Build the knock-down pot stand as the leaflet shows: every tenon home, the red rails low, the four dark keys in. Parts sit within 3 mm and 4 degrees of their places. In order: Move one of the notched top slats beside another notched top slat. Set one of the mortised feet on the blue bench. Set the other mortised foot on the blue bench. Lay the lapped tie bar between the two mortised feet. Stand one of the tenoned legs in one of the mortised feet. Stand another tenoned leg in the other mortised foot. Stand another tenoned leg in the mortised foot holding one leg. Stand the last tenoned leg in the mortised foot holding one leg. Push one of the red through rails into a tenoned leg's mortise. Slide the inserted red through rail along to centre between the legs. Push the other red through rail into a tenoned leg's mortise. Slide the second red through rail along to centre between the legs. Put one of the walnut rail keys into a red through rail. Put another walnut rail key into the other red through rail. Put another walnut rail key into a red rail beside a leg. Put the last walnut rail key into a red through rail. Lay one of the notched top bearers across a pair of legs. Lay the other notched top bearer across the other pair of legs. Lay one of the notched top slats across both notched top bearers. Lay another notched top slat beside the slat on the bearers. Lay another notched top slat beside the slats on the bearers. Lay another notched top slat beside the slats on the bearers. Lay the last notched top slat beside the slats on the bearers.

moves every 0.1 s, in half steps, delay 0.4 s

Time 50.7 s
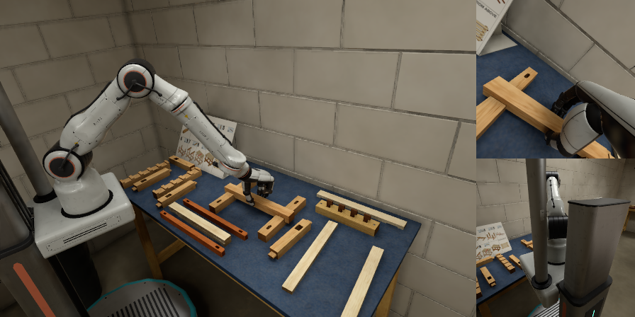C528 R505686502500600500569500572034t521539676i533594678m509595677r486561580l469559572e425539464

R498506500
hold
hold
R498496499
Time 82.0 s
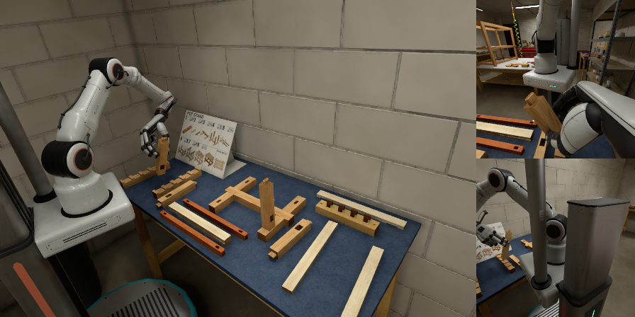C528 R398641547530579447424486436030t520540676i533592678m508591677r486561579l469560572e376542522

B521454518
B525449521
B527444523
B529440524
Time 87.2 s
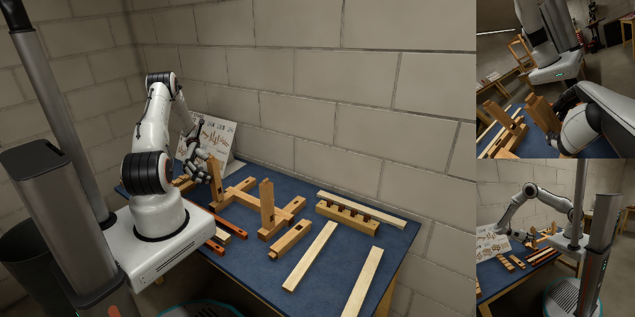C528 R459657511570550449441501420030t520540676i533592678m508591677r486561579l469560572e432556499

R500502498
hold
hold
R500500498t502519495i499489497m500490496
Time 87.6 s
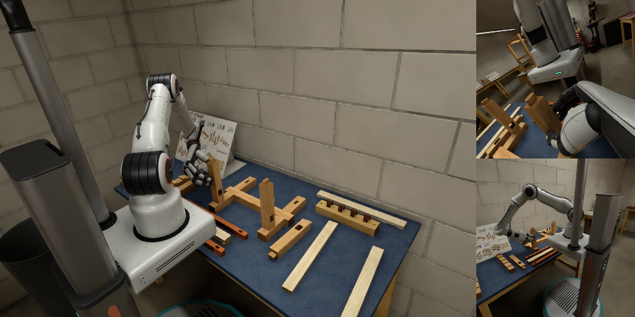C528 R459659511570550449441501420030t520540676i533592678m508591677r486561579l469560572e432557500

R500498498t500502500i500499500m500499500
Rt500499500i500501500m500501500
R501498498t500499500i500502500m500502500
Rt500499500i500502500m500502500
Rt500498500i500502500m500502500
Rt500493500i499507500m500507500r500499502l500499502
Rt501494500i500506500r500497509l501497507
Rr500499507l500498505
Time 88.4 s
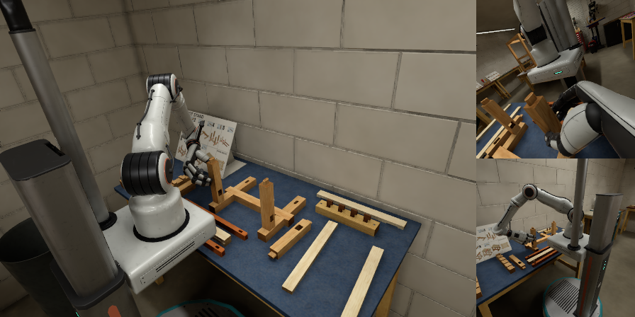C528 R459659511570550449441501419035t520538676i534595679m509594678r486561579l469560572e432557499

Rr500499504l501498507
R498496499r500497505l501499506
R482486510r500497505
R466470522i500499499
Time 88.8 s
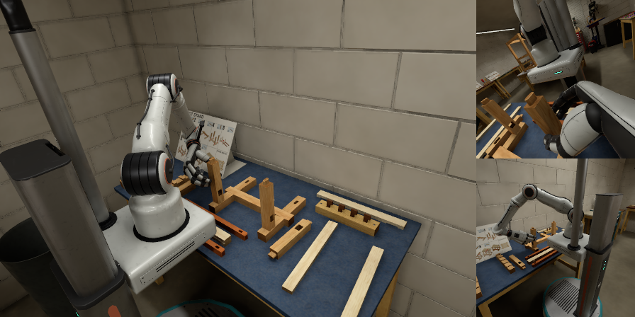C528 R459659511570550449441501419048t521532676i533601679m509600678r486559585l469557577e432557499

R458448524506504501500r500501502l500500501
R465430518511508502500r500501502
R479410507517512504500
R492400494522518505500
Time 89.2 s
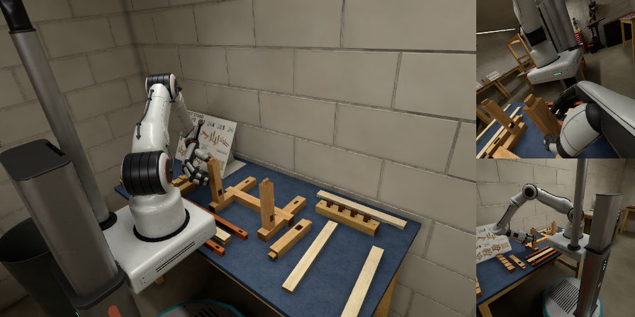C528 R457657513570551449441501419049t521531676i534602679m509601678r486556591l470556584e431557499

R507400478526522506500
R517410467526524506500
R529424458525526509500
R538438452523526509500
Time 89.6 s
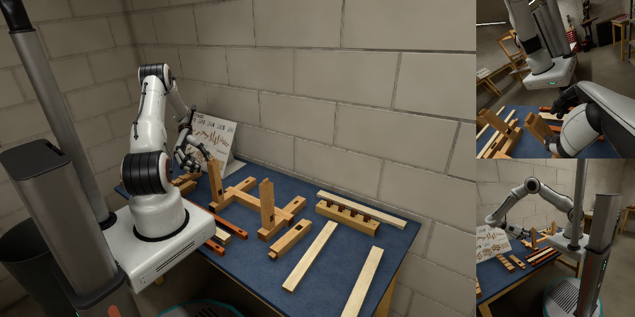C528 R450641517565558451436508424048t521531676i534601678m509601678r486557593l469556584e429547494

R546452444521528510500
R549462439521528510500
R555468436523528509500
R556474433523526509500
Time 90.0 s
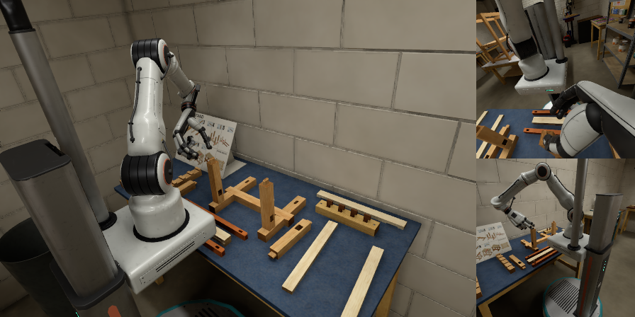C528 R453624510554571454423518438048t521531676i534601678m509601678r486557593l469556584e435527477

R554480434523526509500
R552486434522526507500
R552490432524524507500
R551492430524524507500
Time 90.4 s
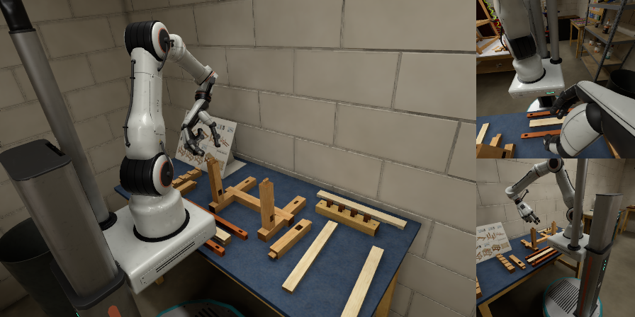C528 R464617498539582458411521458048t521531676i534601678m509601678r486557593l469556584e441515457

R549496431524524505500
R549502431523524503500
R546506434525522502500
R543508437525520502500
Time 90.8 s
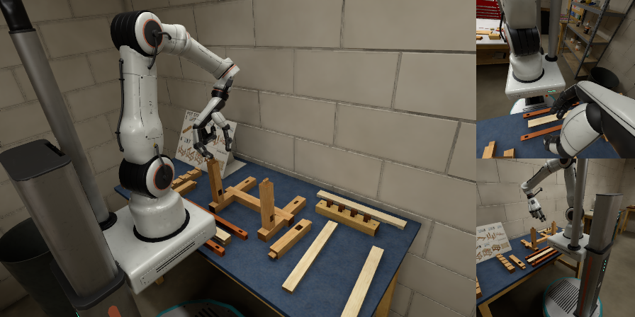C528 R475615484526591468404520480048t521531676i534601678m509601678r486557593l469556584e442508438

R541512437525520502500
R539518439525520500500
R538522442523520501500
R536526442522520499500
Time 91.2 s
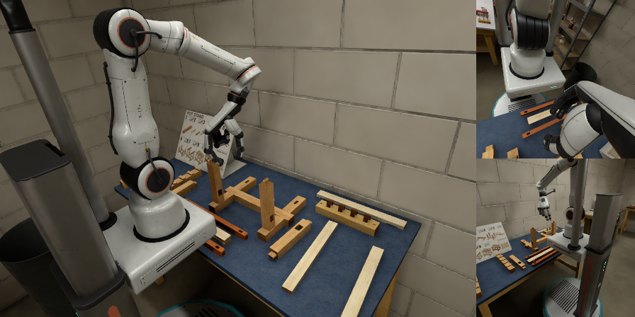C528 R485616471518597482402518502048t521531676i534601678m509601678r486557593l469556584e438506425

R534530445524520498500
R535534447526518498500
R535542447526518496500
R537550446525520494500
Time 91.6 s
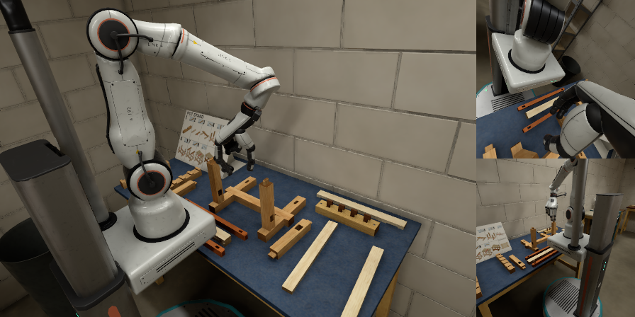C528 R493621458514599499403514521048t521531676i534601678m509601678r486557593l469556584e434506420

R535556449525520494500
R536560452527520492500
R536566459526518490500
R535572465524518488500
